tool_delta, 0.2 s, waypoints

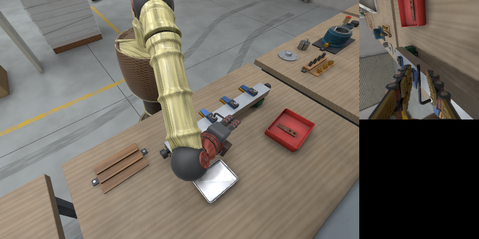R 162 481 335, 54 50 68, -39 86 -32, 29. Base. Camera 1501, -2 80 60, 100 3 0

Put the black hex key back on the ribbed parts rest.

R500500507500500500471 B501501500
